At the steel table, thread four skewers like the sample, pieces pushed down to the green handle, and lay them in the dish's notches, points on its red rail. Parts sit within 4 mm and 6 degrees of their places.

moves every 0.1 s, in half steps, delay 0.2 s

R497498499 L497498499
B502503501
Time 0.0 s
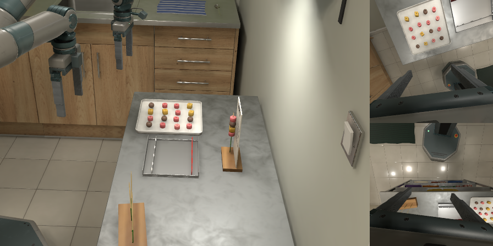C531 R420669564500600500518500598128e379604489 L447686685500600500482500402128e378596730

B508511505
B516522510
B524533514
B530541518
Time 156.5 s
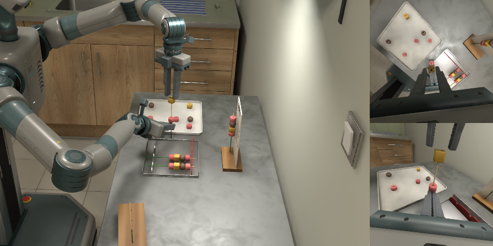C531 R497733641556543571578500438001e427693515 L496699639499600500578500438029e456637714

L497502504
L499514503e502504495
L498528501
L498536501
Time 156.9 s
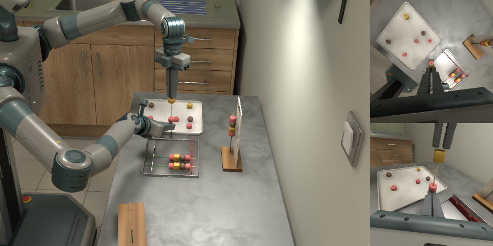C531 R497733641556543571578500438001e427693515 L496699639500600500578500438007e456637714

L497542504
L499546503
L500548504
L502550504
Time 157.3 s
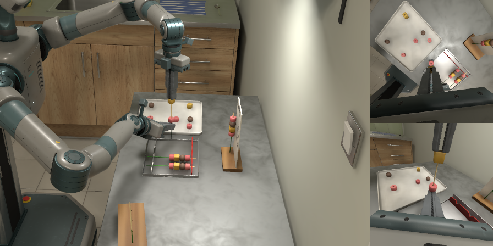C531 R497733641557543571578500437001e427694515 L495701638501600499578499438007e456637714

L502552504
L500554504
L500554504
L500556504
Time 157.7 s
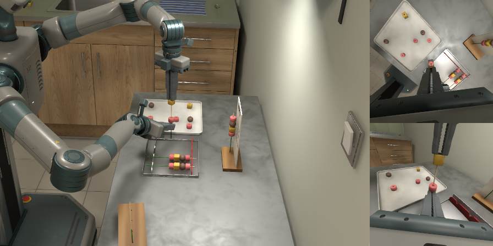C531 R497733640556543571578500437001e427694515 L496702638501600499578499438007e456638715

L500556504
L499556503
L499558503
L499558503
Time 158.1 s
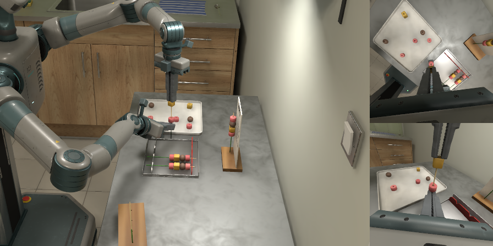C531 R497733641556543570578500437001e427694515 L496703639501600499578499438007e457639715

L500558504
L500558504
L500558504
L500558504
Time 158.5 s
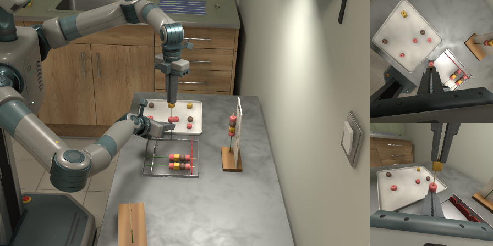C531 R497733640556543570578500437001e427694515 L496705638501600499578499438007e457640715

L499560503
L499560503
L499560503
L499560503
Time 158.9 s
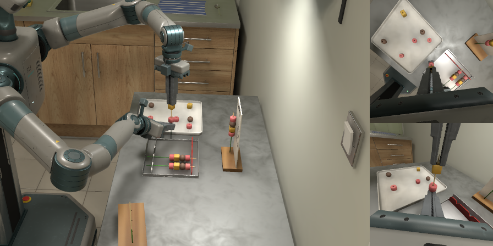C531 R497733641556543570578500437001e427694515 L496707639501600499578499438007e457641715

L500560504
L500560504
L500560504
L499560503
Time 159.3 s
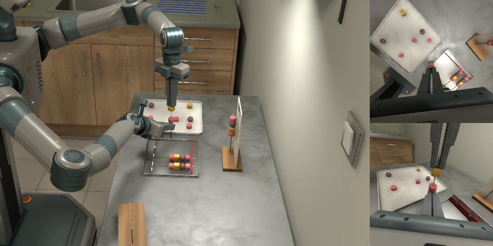C531 R497733640556543570578500437001e427694515 L496708639501600499578499438007e458642715

L499560503
L499560503
L499560503
hold
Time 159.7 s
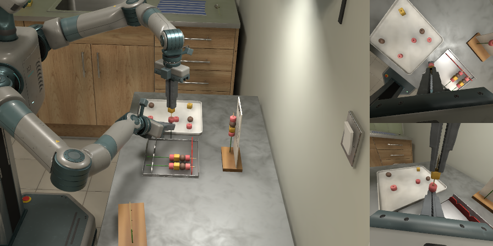C531 R497733640556543570578500437001e427694515 L496710639501600499578499438007e458643715

hold
hold
hold
hold
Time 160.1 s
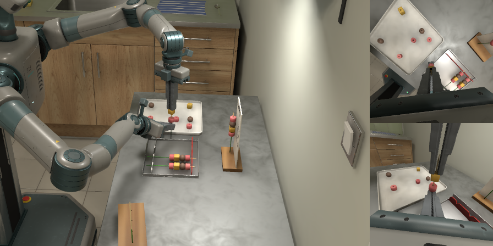C531 R497733640556543570578500437001e427694515 L496712639501600500578499438007e458644715

hold
hold
hold
L500540504
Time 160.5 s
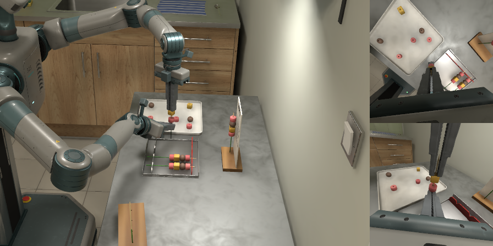C531 R497733640556543570578500437001e427693515 L496713639501600500578499438007e458644715

L500542504
L500546504
L499548503
L499550503
